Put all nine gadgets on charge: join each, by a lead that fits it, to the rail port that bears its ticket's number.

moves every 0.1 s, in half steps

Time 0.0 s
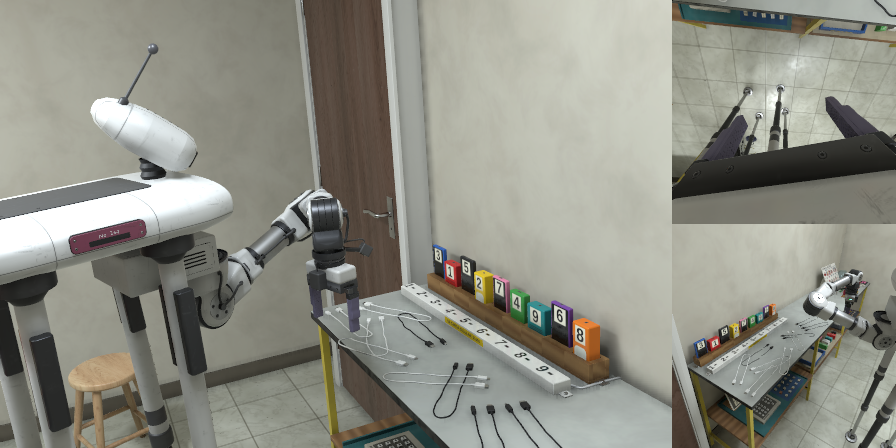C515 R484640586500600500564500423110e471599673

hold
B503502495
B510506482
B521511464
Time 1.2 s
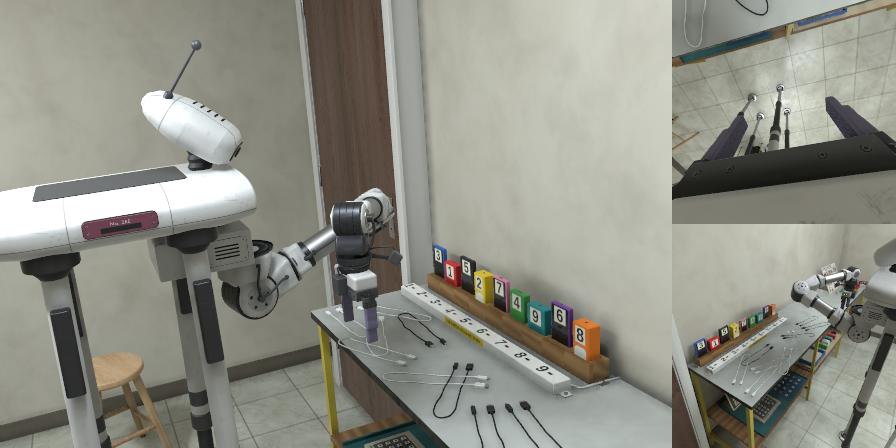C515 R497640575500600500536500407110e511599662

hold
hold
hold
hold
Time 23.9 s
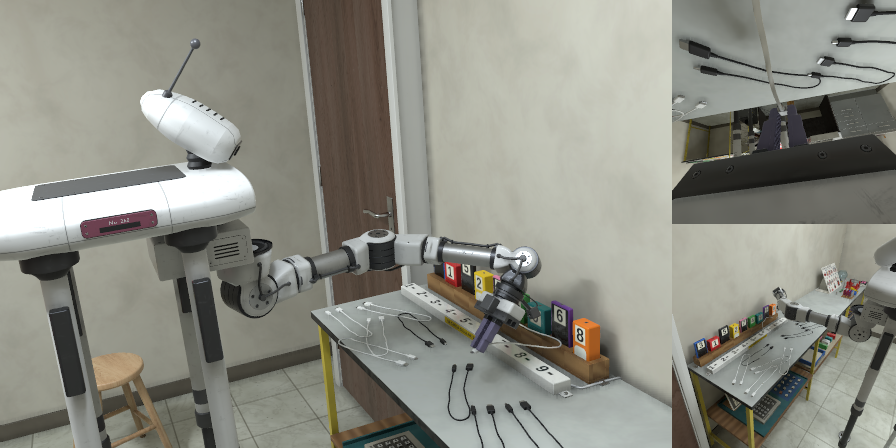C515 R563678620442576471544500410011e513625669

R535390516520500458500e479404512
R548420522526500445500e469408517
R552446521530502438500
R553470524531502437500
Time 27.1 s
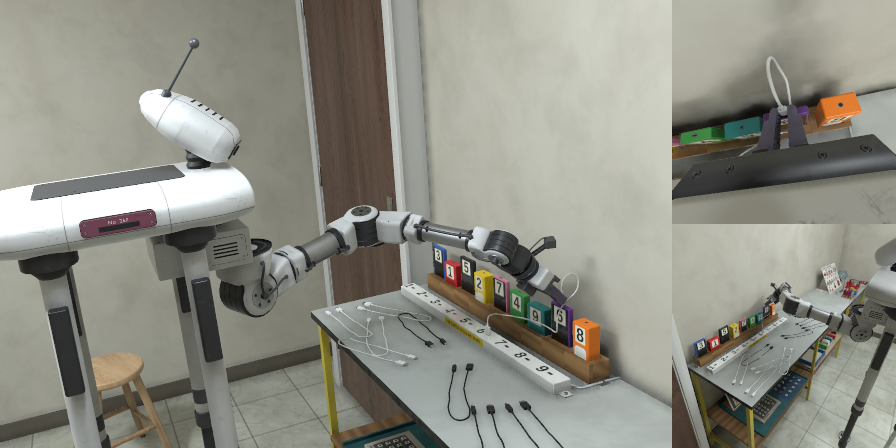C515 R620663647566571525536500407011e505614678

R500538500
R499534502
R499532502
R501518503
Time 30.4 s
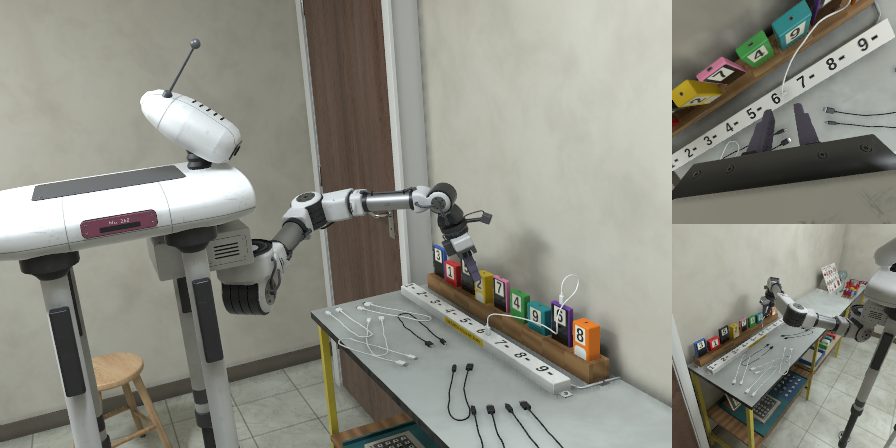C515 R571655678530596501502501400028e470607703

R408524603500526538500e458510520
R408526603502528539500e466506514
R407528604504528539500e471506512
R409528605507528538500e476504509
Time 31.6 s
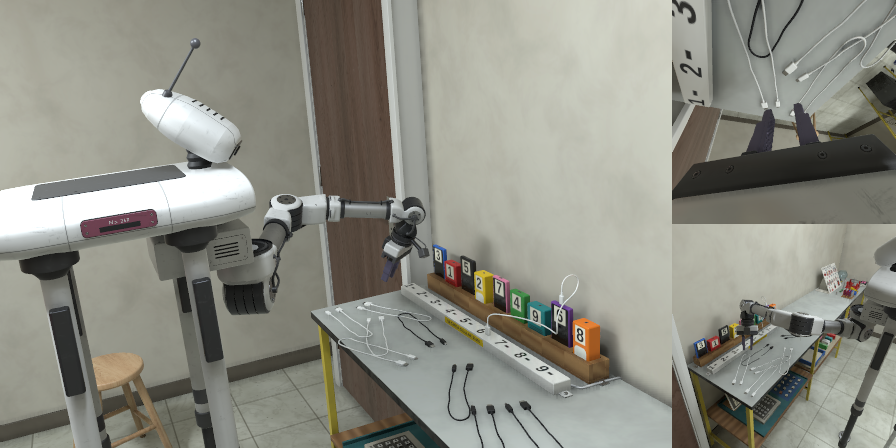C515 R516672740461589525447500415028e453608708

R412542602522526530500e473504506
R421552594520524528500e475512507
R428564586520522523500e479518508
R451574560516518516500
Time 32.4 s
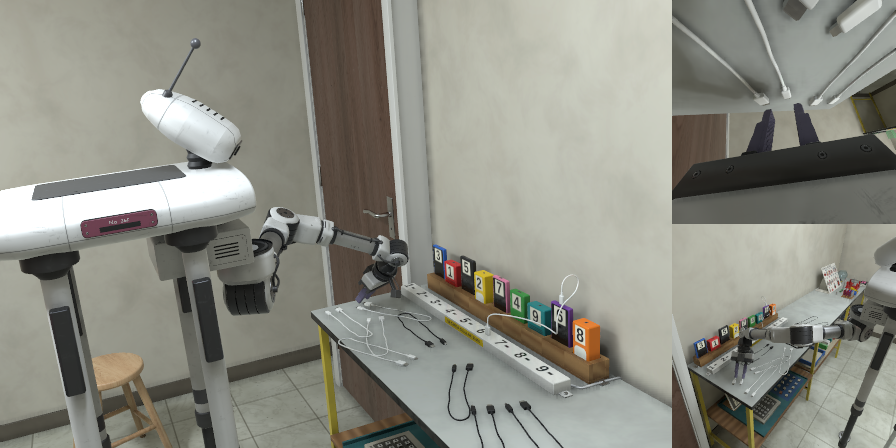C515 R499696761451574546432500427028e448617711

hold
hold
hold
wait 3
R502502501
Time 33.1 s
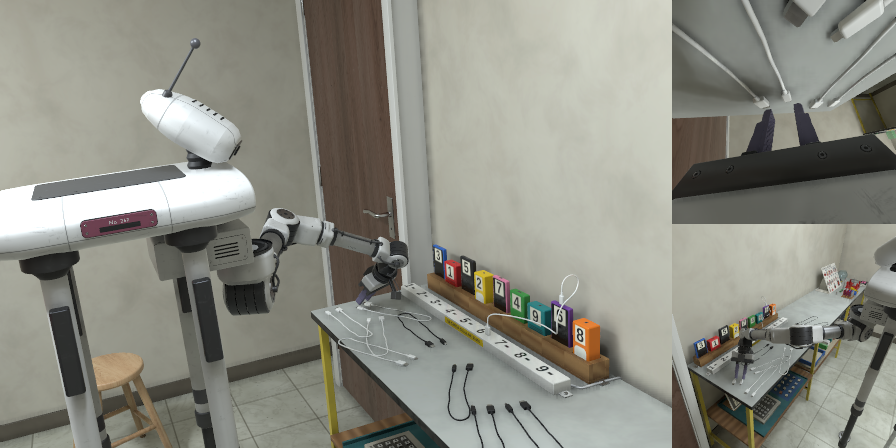C515 R499696760451574546432500427028e448618711

hold
hold
hold
R491502495
R486506491
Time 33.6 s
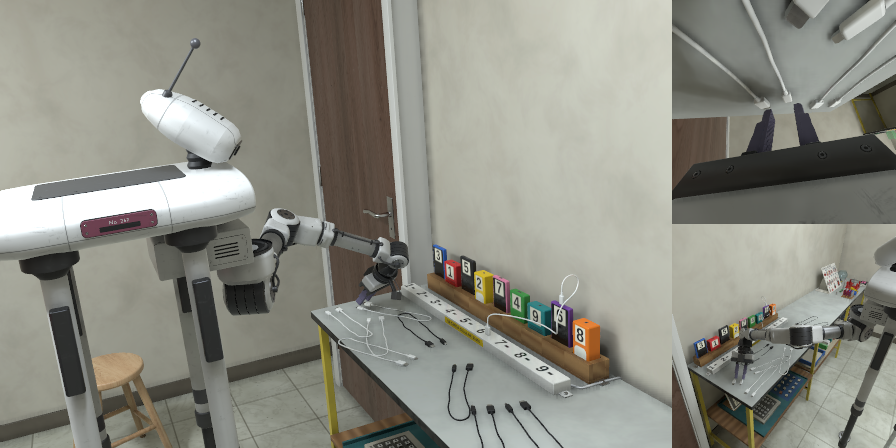C515 R499697760451574545432500427028e448618711

R488510492
R495516496
R500522500
R500524500500500500472
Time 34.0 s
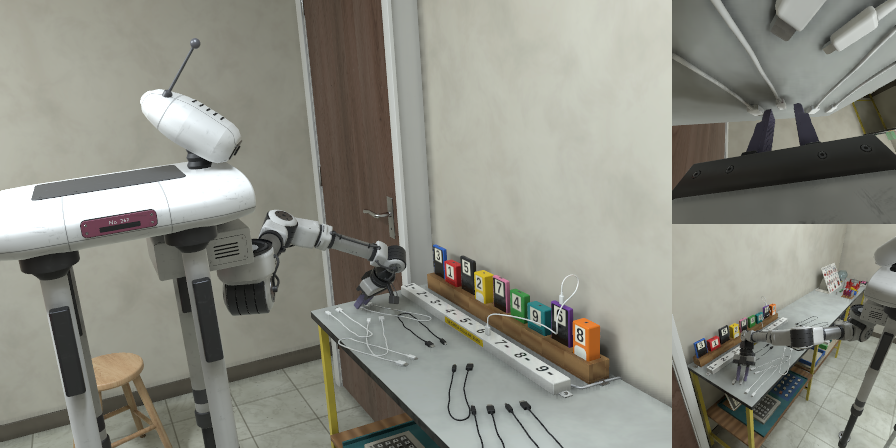C515 R497700759451574545432500427028e446620712

R500516500e506504500
hold
hold
hold
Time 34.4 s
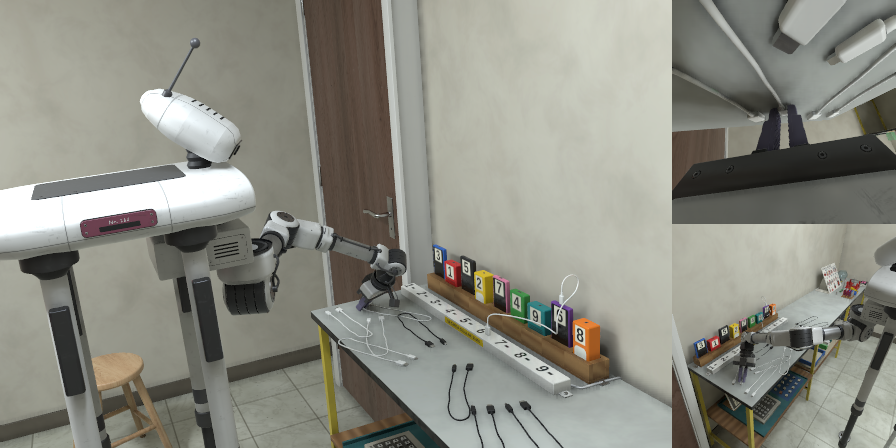C515 R497702759451574545432500427012e447620712

hold
R500498500
R500484500
R500460500
R500424500
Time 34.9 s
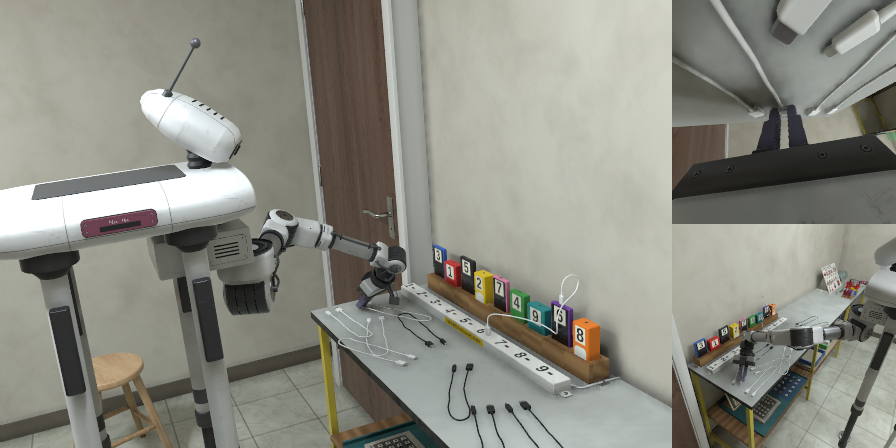C515 R497698759451574546432500427011e446618712

R500394500e487436489
R504376499498498499500e488430486
R511370497497496497500e493434483
R533378494488486486500e507452485
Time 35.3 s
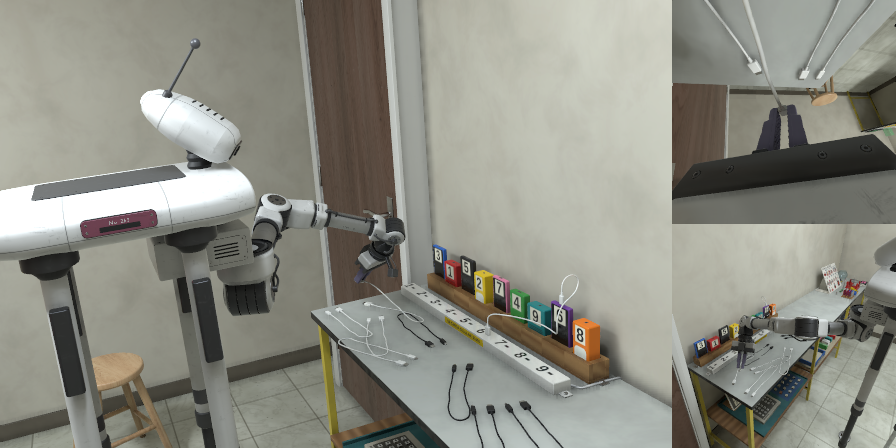C515 R498675759451575544433500426011e444606709

R556390489481478475500e527470488
R581412484474468464500e545492491
R594434482472464457500e555506493
R600452482471462453500e557514493
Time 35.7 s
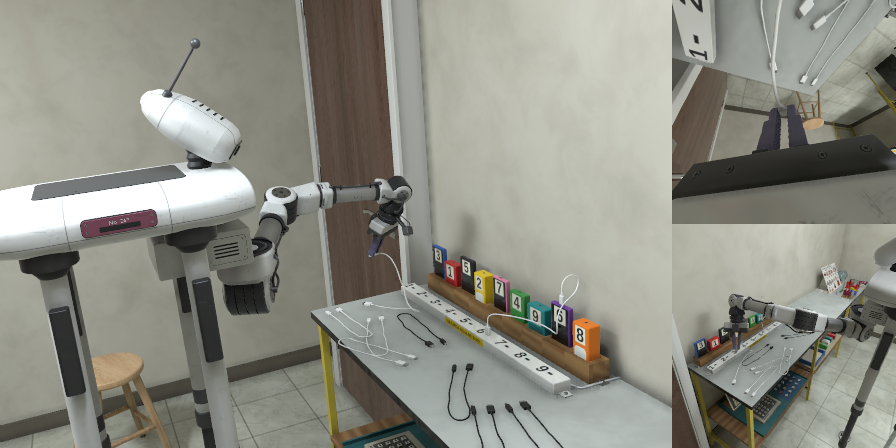C515 R512656756464590522449501414011e452602707

R600466482474462450500
R600474482479460447500
R602482483484460446500
R602484483486460445500
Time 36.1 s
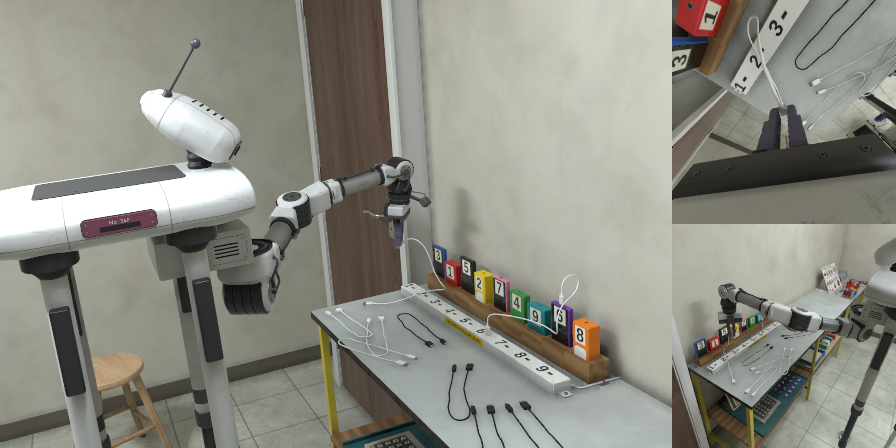C515 R533650753495600502475501403011e459607706

R602488483489462444500e487518508
R602488485495462444500e471518512
R602490485500460443500e463524515
R604492485502460442500e463526515
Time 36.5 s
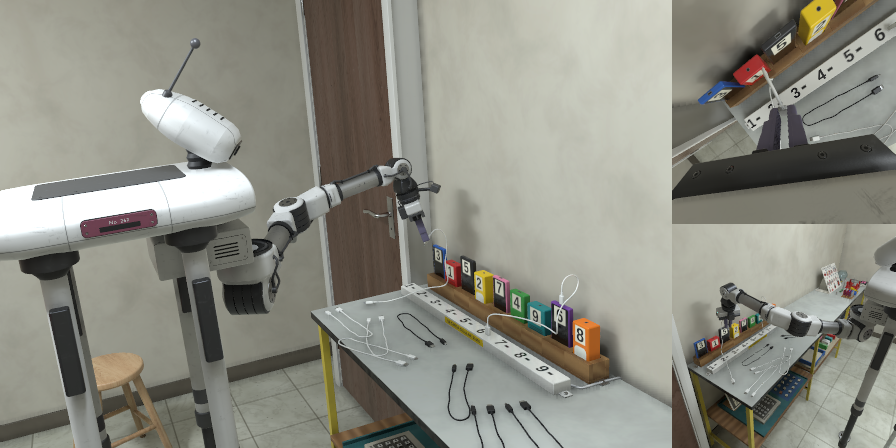C515 R554648749533594501502501400011e456611708

R603496487506460443500
R603500487512462445500
R597508485513464447500
R578528487510474461500
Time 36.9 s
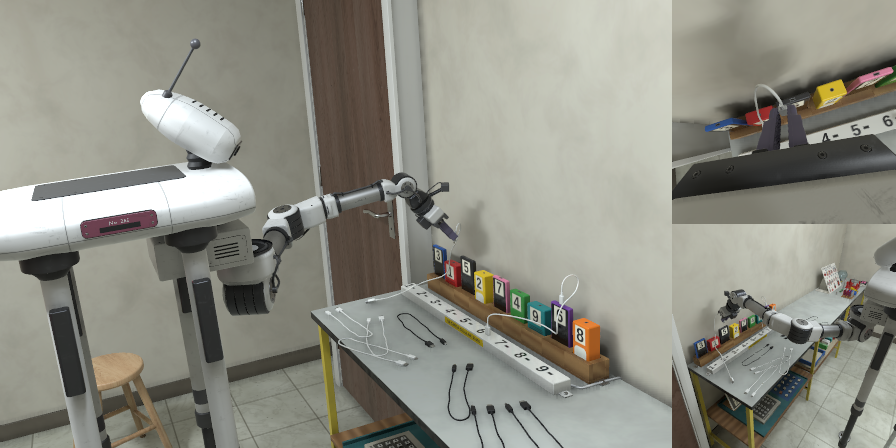C515 R574648747563575520529500404011e452616710

R552548494508486475500e510526503
R530548499506494489500e510520501
R513534500e508512501
R504518501
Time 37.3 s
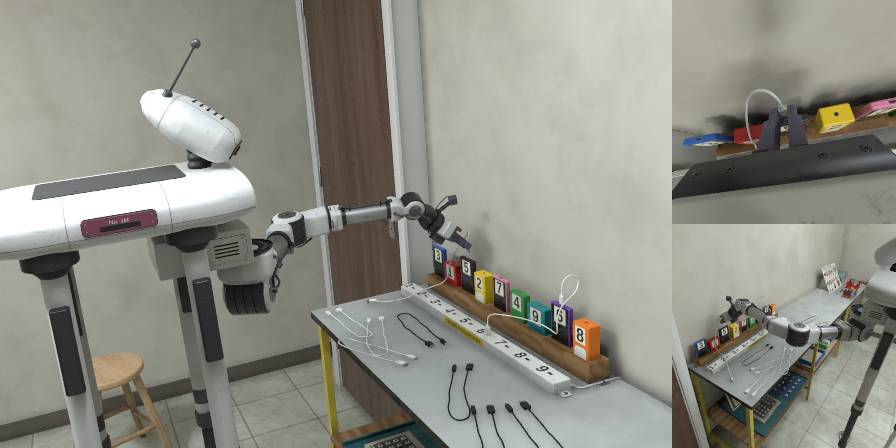C515 R582656746569567527536500407011e454620711

hold
hold
hold
hold
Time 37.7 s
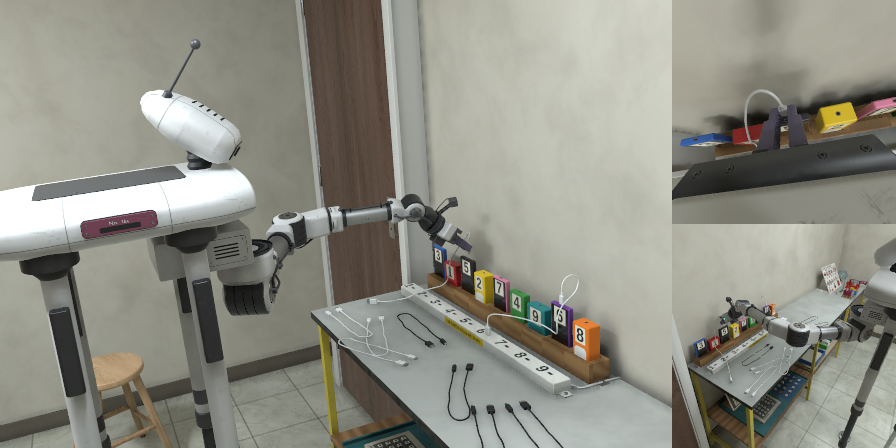C515 R582657747569567527536500407011e454621711

hold
R494502498
R490504497
R492508498
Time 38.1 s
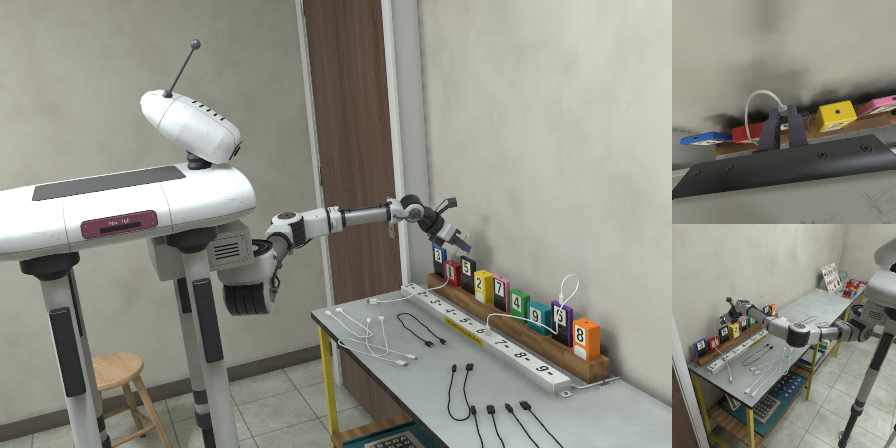C515 R581657746569567527536500407011e453621711

R496510499
R501510498
R500510500
R500512500
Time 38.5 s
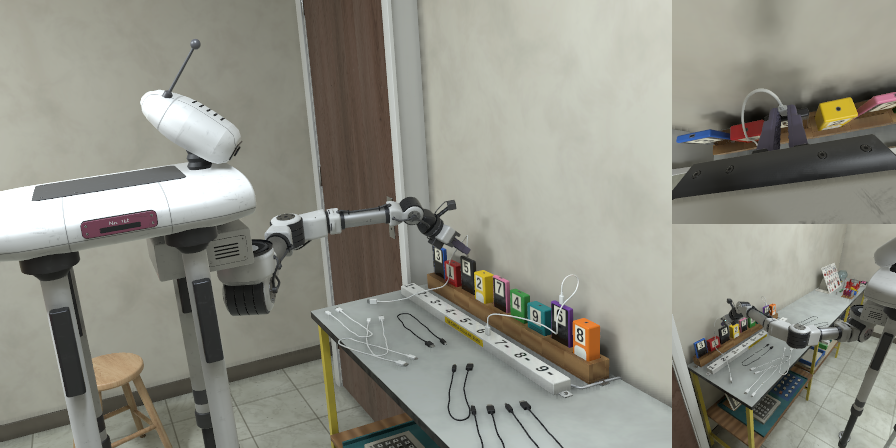C515 R581659746569567527536500407011e452622711

R500514500
R500520500
R500526500
R500534500
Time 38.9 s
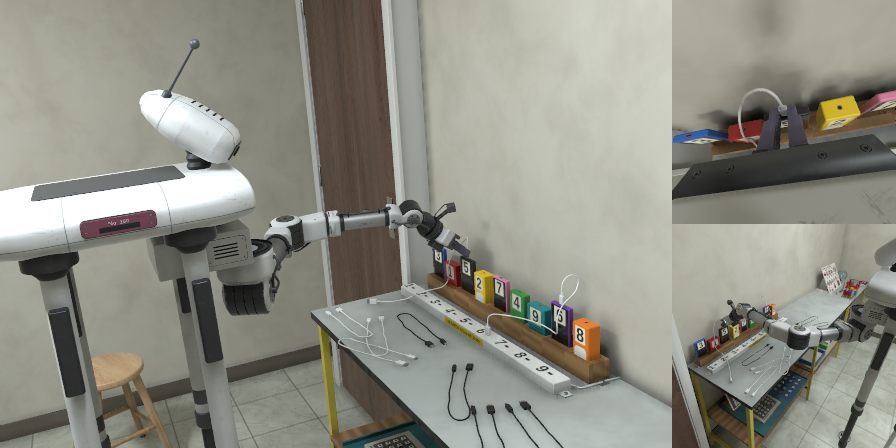C515 R581661746570566527536500407011e452623711

R500538500
R502534501
R500530500
R502516501e507494498
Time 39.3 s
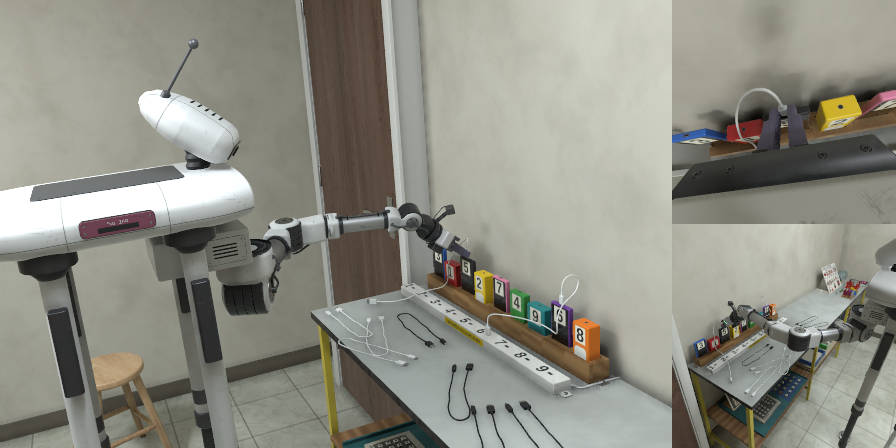C515 R581662746571564528536500407011e451625711

R502502501e509484497
R502498501
hold
hold
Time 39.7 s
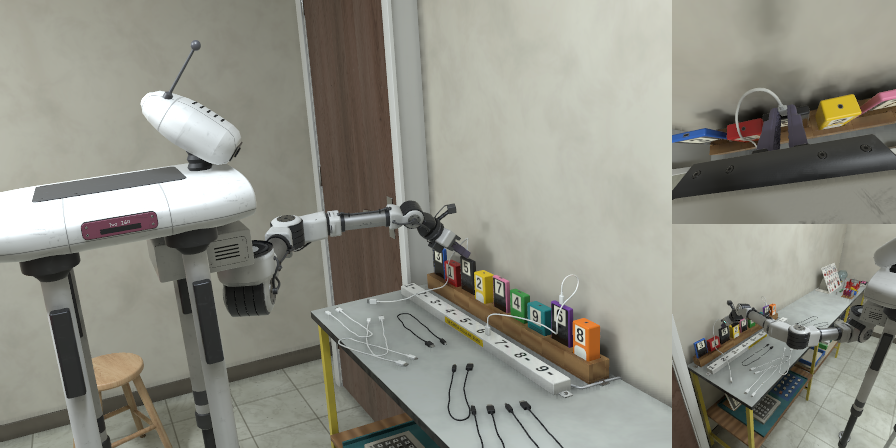C515 R581662746569567527536500407011e452623711

hold
hold
R500498500500500500514
hold
hold
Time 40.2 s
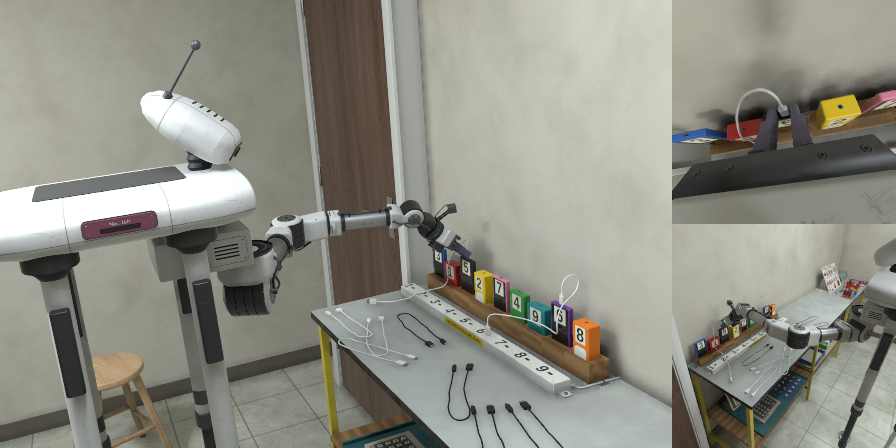C515 R581661746569567527536500407025e452623711

hold
R498498499
R487488496
R471474491
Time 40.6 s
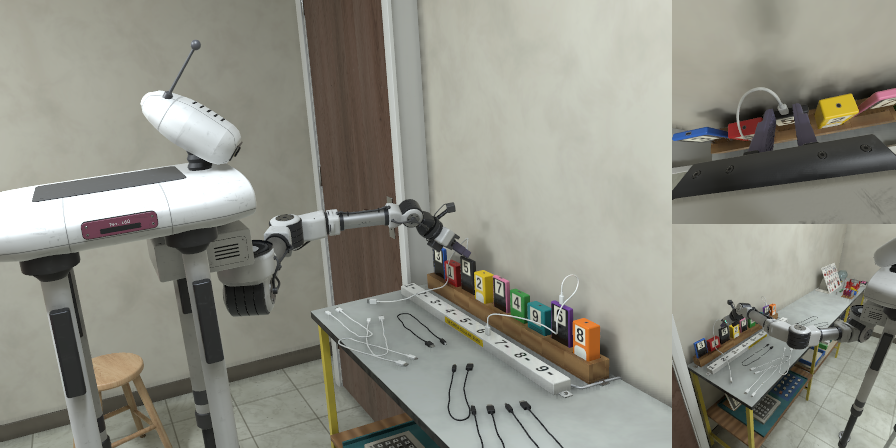C515 R579660745569567527536500407025e451622711

R444452484499500502500
R418440482497504510500e430456502
R398456496491512529500e444454499
R390486515484522549500e478464495
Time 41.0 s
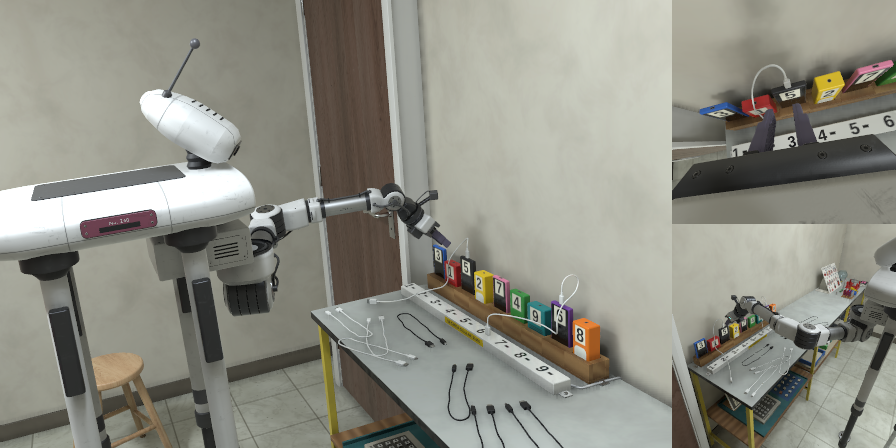C515 R562651743561576521531501405025e440615711

R396516529482528561500e521474494
R405530534483530564500
R412534537487530565500
R416538538491528566500
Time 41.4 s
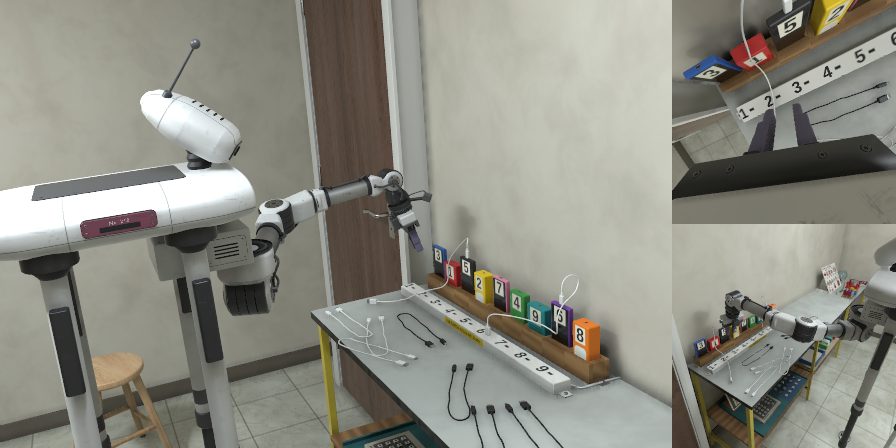C515 R543656751525597504511501401025e446611710

R418542539495528568500
R419544541499528569500
R419546543503528568500e592510477
R421548544506528567500e584516475
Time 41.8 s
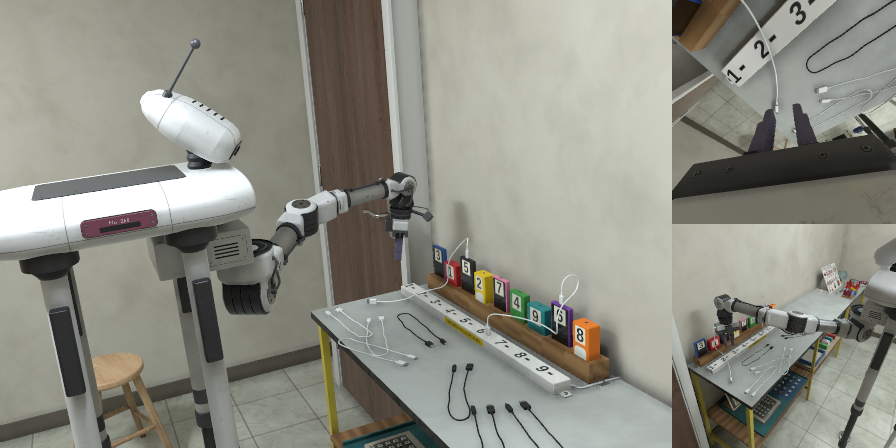C515 R527665759480598502492501400025e463612706

R419552543509528568500
R421560544512528567500
R428576542514526561500
R440590535513522550500
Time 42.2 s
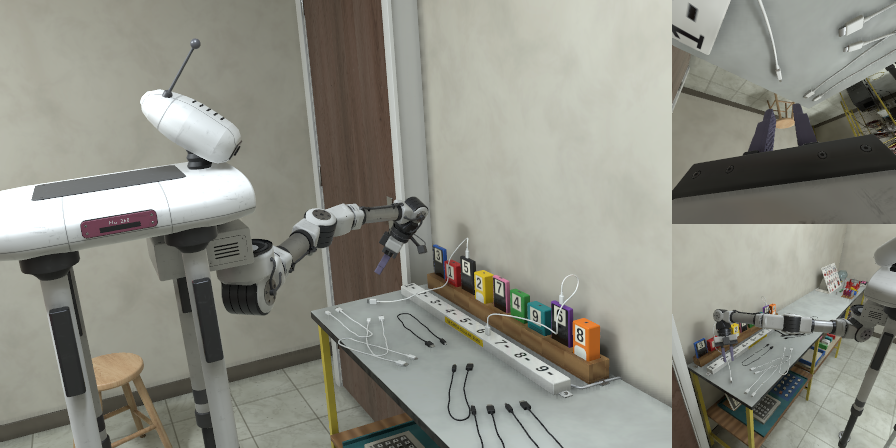C515 R512678767443581516474500403025e474619703

R463592522508514532500
R484584510
R497562501501502503500
R498540499
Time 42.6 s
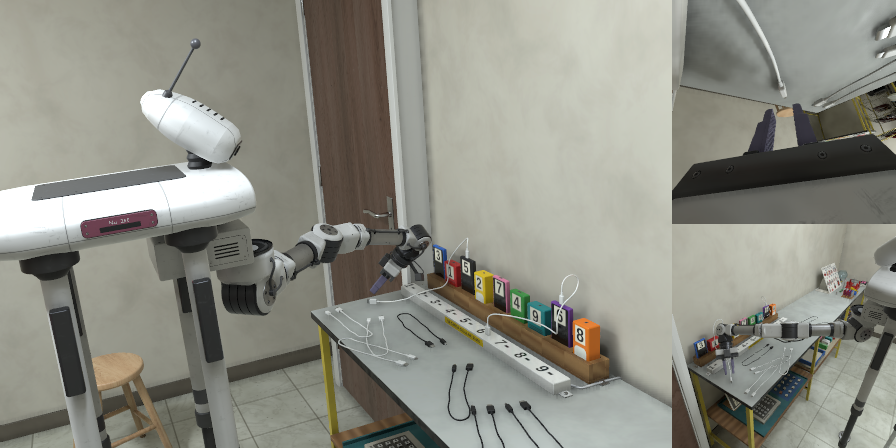C515 R509693769436574520470500405025e477630703

R500518500
hold
hold
hold
R495510496e494494504
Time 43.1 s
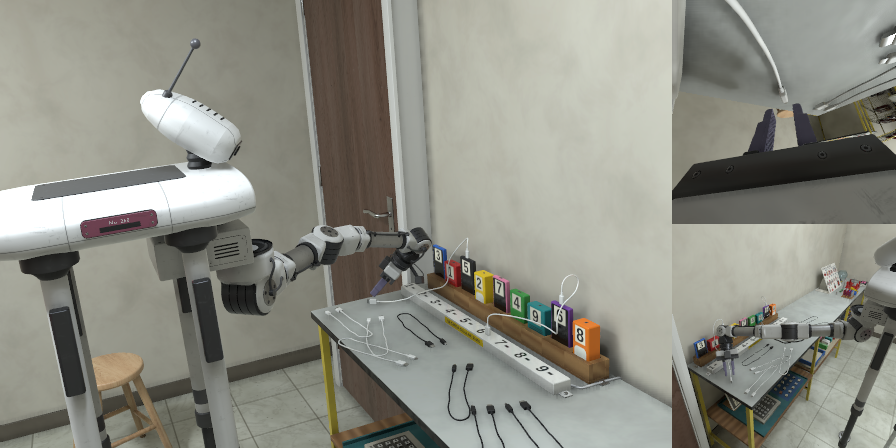C515 R509694769436574520470500405025e477631703

R492520493
R491534495
R496542499500500500475
R500532500
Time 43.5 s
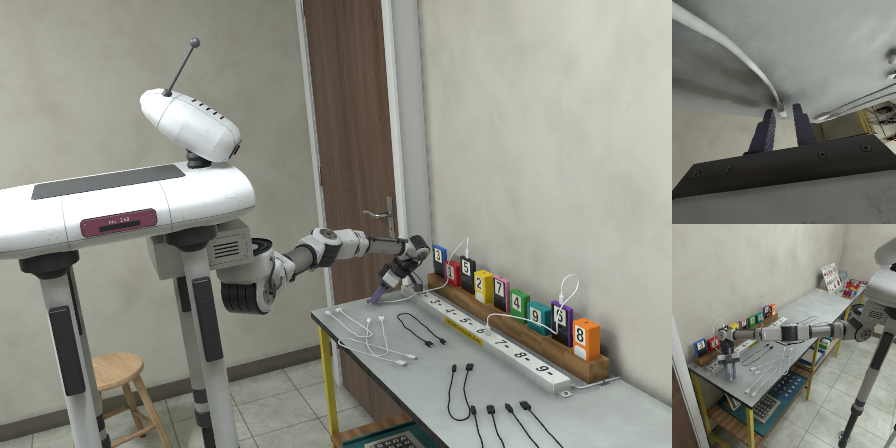C515 R507701769436574520470500405025e476633703

hold
hold
hold
hold
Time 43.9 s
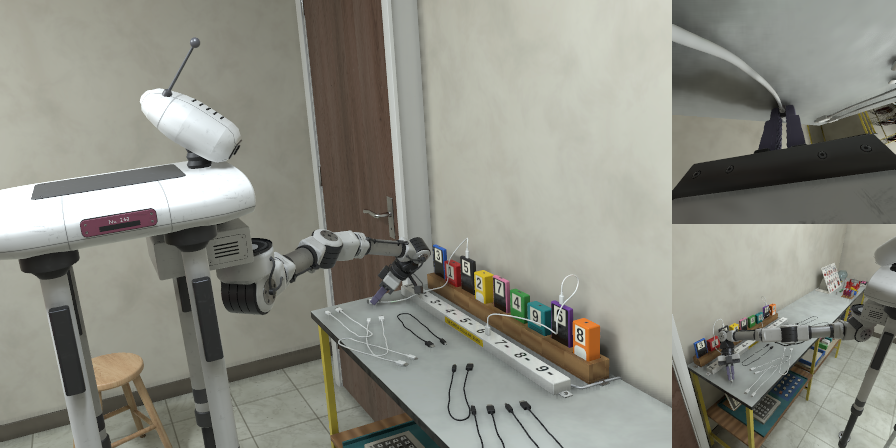C515 R508702768436574521470500405008e476634703

R500498500
R500482500
R503460499
R509428492499502496500
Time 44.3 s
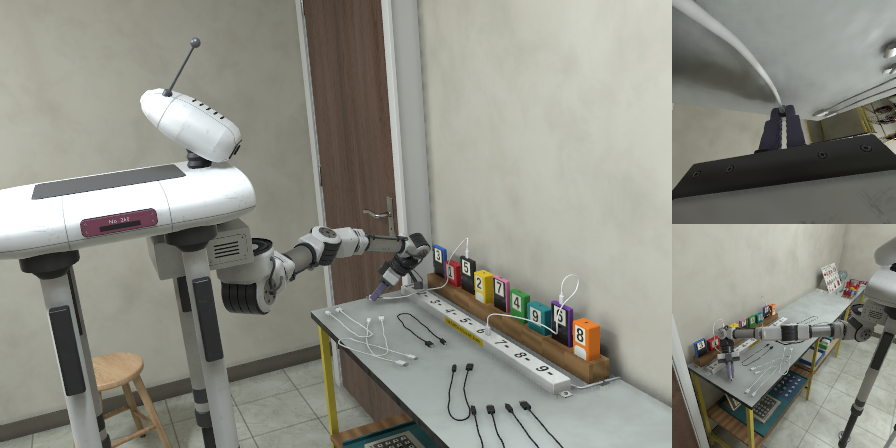C515 R508697768436574521469500405008e476632704

R519408479495508488500e466422514
R545414453488518471500
R568438425481526456500
R585462408473532447500
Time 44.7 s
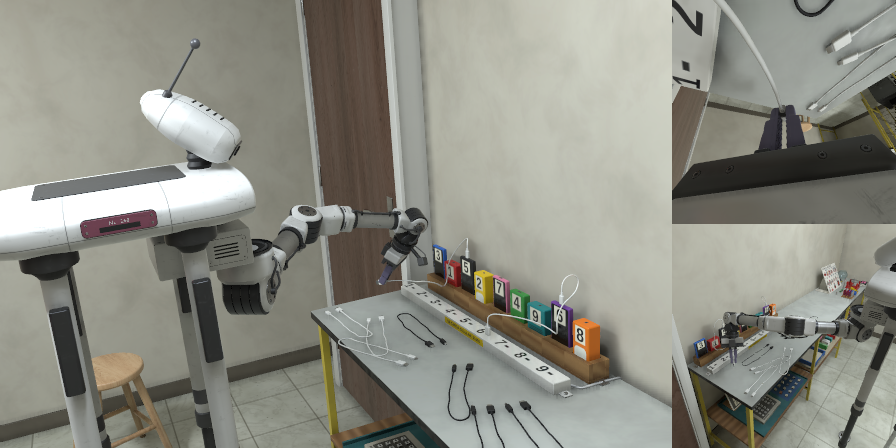C515 R518681757457588521456501410008e465617707

R588476403469534446500e434476516
R590484403467534447500e450494513
R590488403464534450500e458518512
R590494403459534451500e473540512
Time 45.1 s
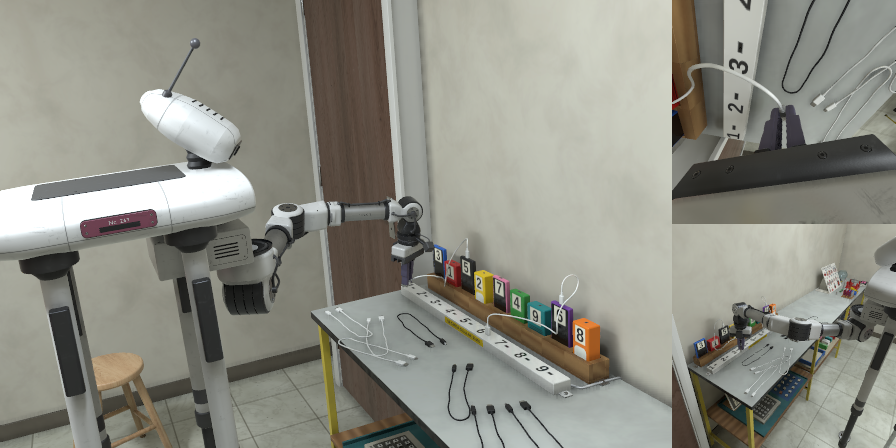C515 R536678738494600505436500423008e454614710

R588496403456534454500e491550510
R588498403455534458500e504562506
R589500401452534459500e525568502
R589502401450534461500e539574496
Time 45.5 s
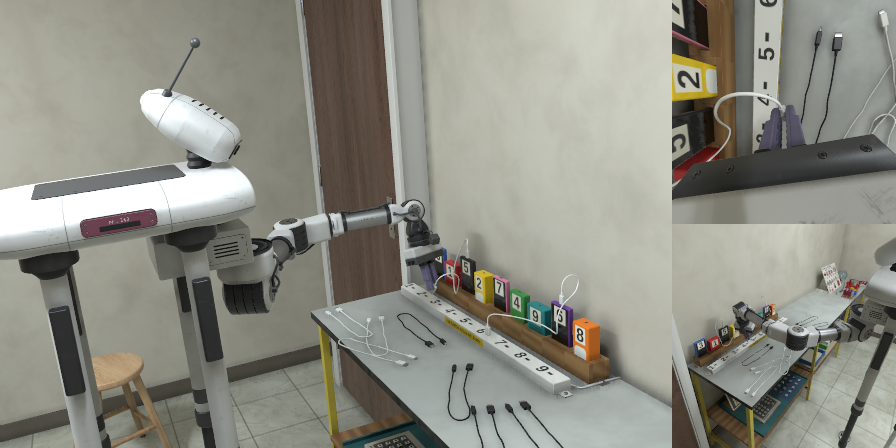C515 R553677718520594472420500441008e454625711

R586506402448534464500e557580487
R586508404447532468500e571578477
R578520410449530475500e583576464
R558538432464522482500e569560468
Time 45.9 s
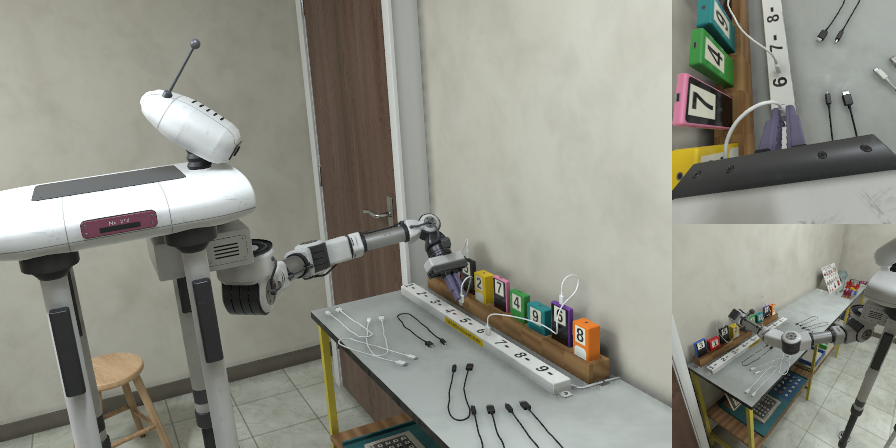C515 R570679700527572437408500460008e468641707

R535550457478514491500
R514548482489506494500
R504534495496502499500
R499518502
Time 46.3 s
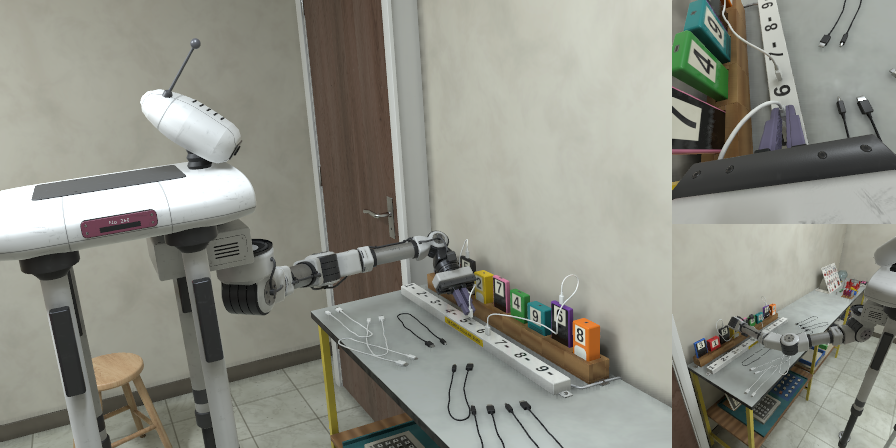C515 R573688696526567431407500464008e474648703

R499506502
hold
hold
R499506502
R499510502501500498500
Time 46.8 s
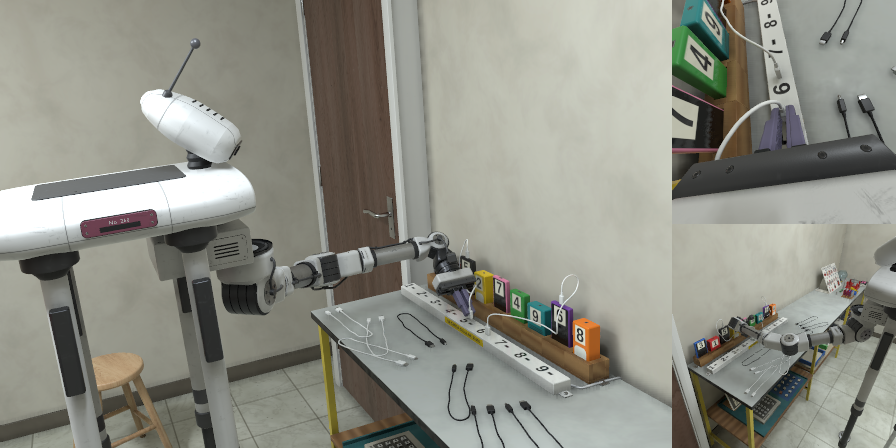C515 R573689697526567431407500464008e474648702

R499512502
R499510502
R500510500
R500514500
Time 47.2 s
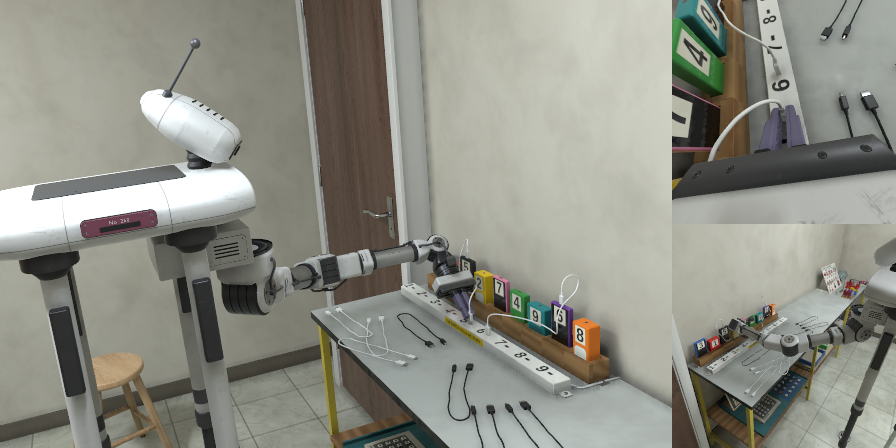C515 R573691697527567431407501464008e474650702

R500520500
R500526500
R500534500
R500538500503500503500
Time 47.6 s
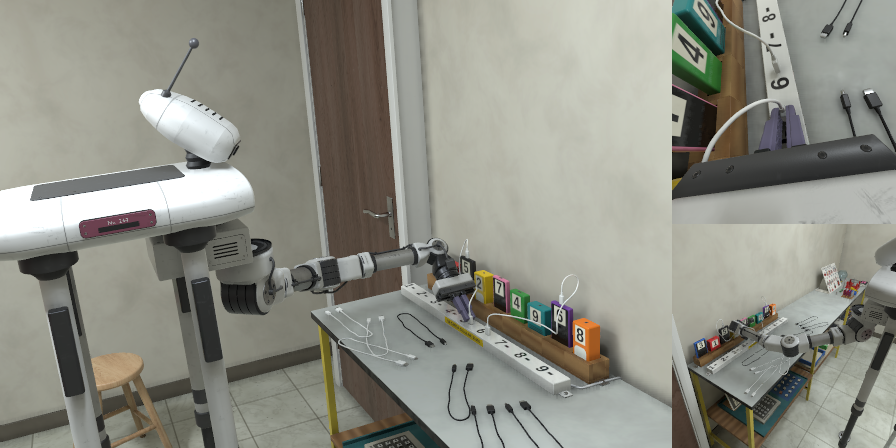C515 R573693697528566430407501464008e475651702

R500534500
R500530500
R500516500
R500502500
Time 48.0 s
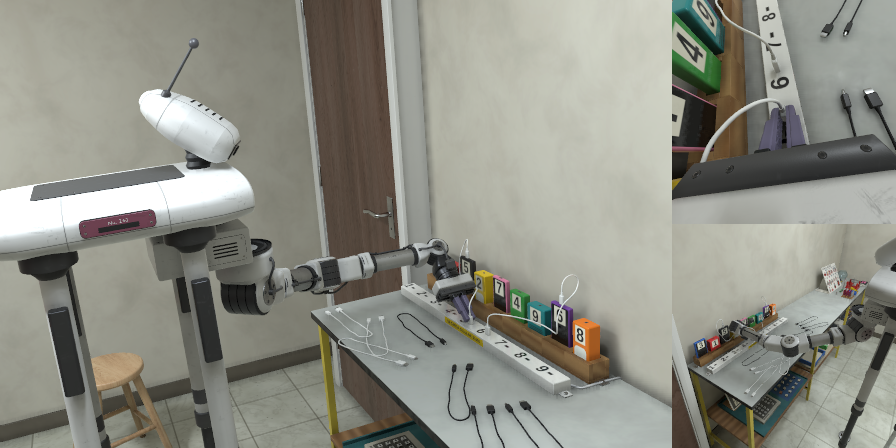C515 R573693697527566430407501464008e475652701

R500498500e496486505
Re499488504
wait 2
R500498500500500500514
hold
